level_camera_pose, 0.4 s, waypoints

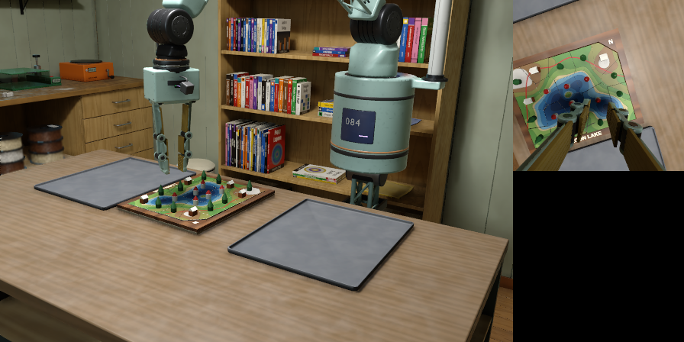R -207 374 1272, -1 100 -1, -86 -1 -51, 36. Camera 1298, 1 29 96, 100 -2 0
R448593568499600499414499449036

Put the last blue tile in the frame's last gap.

R448580568500600500414500449104
